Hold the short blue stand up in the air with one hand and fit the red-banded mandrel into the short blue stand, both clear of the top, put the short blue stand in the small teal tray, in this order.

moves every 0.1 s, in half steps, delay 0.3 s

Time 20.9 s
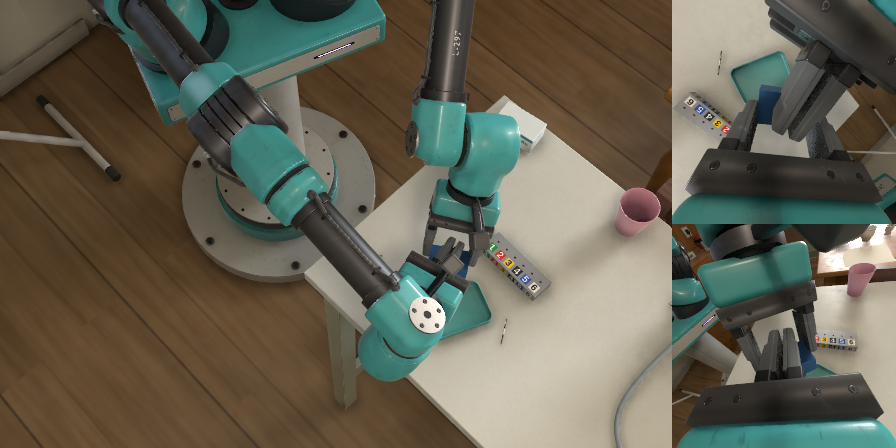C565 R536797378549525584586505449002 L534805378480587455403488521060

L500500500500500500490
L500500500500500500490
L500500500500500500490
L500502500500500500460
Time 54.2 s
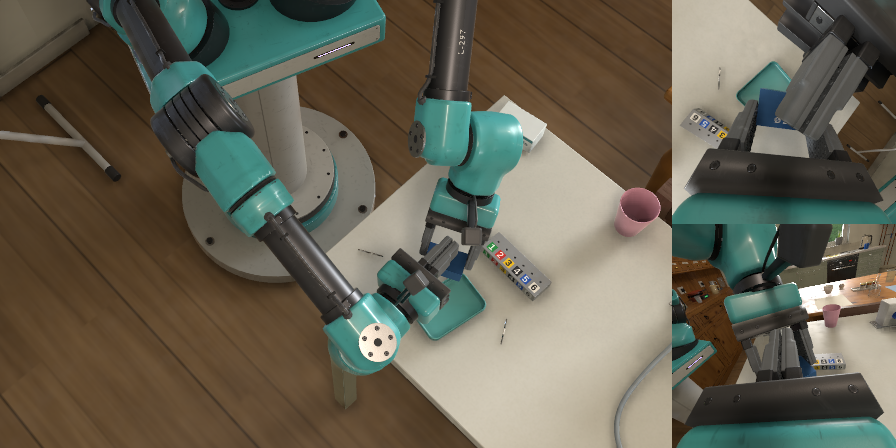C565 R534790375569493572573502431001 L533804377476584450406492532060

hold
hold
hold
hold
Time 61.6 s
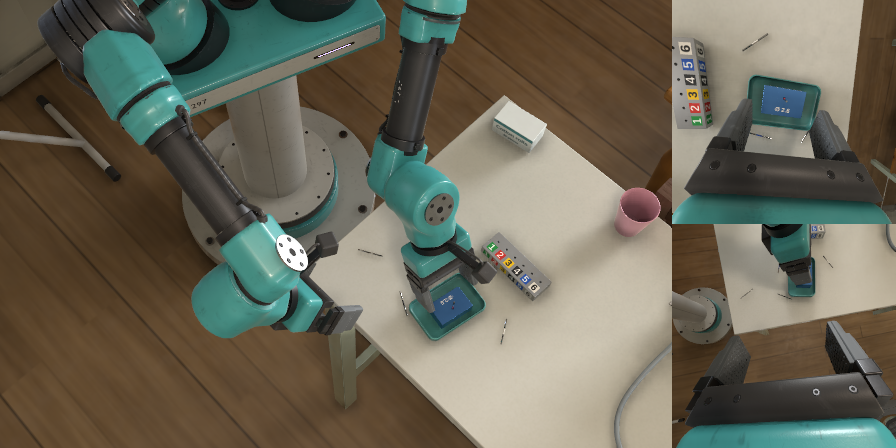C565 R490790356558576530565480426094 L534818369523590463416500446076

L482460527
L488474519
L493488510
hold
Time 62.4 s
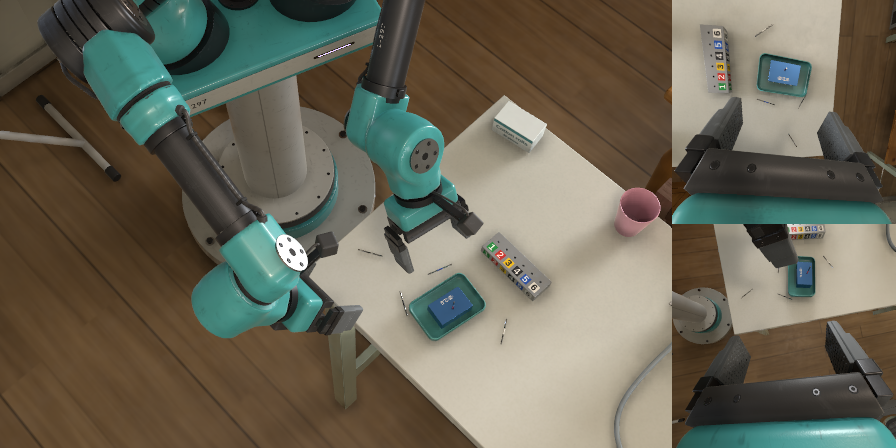C565 R490790357558576530564480426094 L528801379524590463416500446094

hold
hold
hold
hold
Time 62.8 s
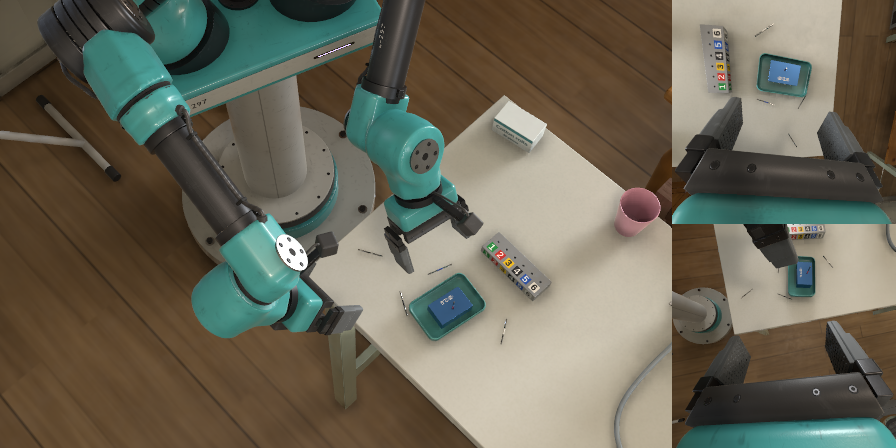C565 R490790357558576530564480426094 L528801379524590463416500446094

hold
hold
hold
hold
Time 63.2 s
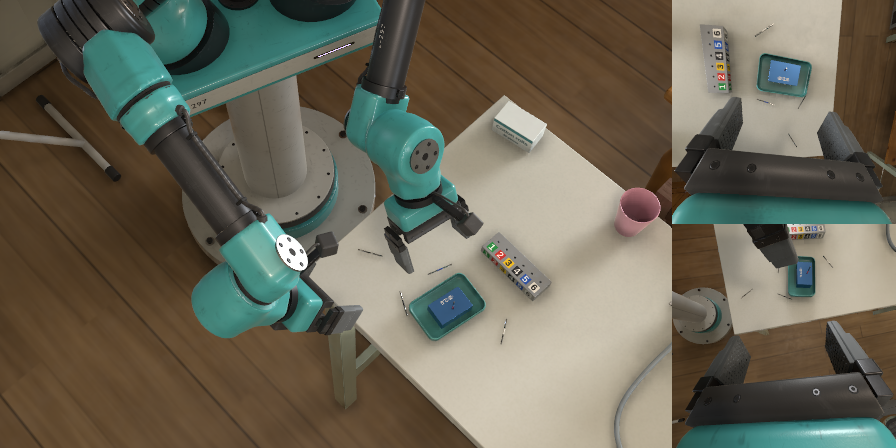C565 R490790357558576530564480426094 L528801379524590463416500446094

done
